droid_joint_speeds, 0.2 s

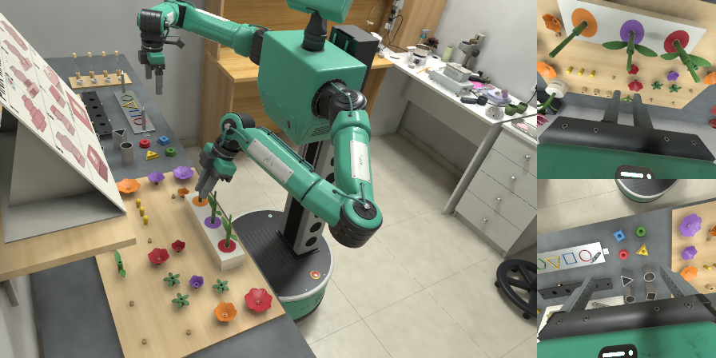R joints 95 57 -80 118 -81 101 -117, 495 -265 267, 0 0 -100, 2 100 0, 110. L joints 72 58 -65 129 65 -93 65, 528 247 202, 42 0 -91, 1 100 0, 21. Torso joints 614. Base. Camera 880 1002 922, -47 -63 -62, -86 50 15

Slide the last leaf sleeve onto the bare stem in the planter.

[0.02, 0.00, 0.01, 0.00, 0.02, 0.02, 0.00, 0.00, -0.02, -0.23, -0.16, -0.76, -0.19, 0.33, -0.45, 0.81, -0.012, 0.000, 0.000, 0.00]
